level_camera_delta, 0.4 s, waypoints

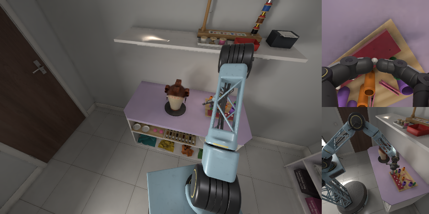R 500 851 730, 1 100 2, -58 -1 81, 4, tips 0 -16 158, 30 109 169, 0 11 160, -30 108 170. Base. Camera 938, 0 74 67, 100 0 0

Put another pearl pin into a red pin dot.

R450440490524519495496t500506496i500498501m500490495r500500500 B500500499
